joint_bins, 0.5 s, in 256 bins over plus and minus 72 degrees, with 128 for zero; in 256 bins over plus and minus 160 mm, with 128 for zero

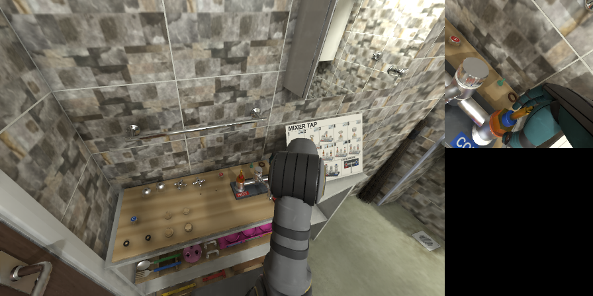R joints 15 27 -28 99 58 40 -78, 495 -243 102, 0 0 -100, 100 0 0, 35, tips 10 15 104, 20 63 105, 5 63 105. Torso joints 424. Camera 22 135 668, 75 -21 -63, -27 -96 0

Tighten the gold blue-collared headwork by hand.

148 151 137 92 122 185 75 111 128 128 128 128 128 128 128 128 128 128
